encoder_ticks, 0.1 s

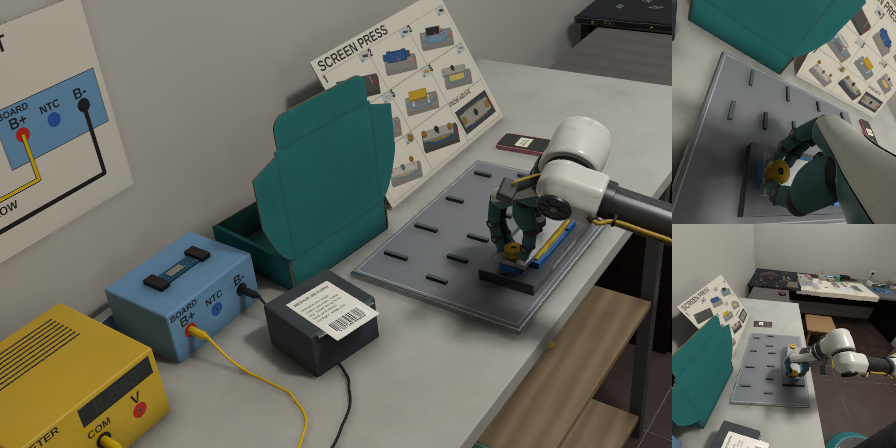R joints 6 11 99 -9 -74 34, 468 -346 71, 0 0 -100, 85 -53 0, 23, tips 15 28 124, 24 66 126, 6 66 126, -10 40 66, -21 39 59. Torso joints 444. Base. Camera 167 634 771, 45 -72 -53, -88 -46 -12
2119,2174,3173,1942,1208,2434,23,15,28,124,24,66,126,6,66,126,-10,40,66,-21,39,59,444,0,0,2048

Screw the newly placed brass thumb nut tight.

2118,2174,3173,1942,1207,2434,9,15,33,123,23,64,125,6,65,125,-10,40,66,-21,39,59,444,0,0,2048
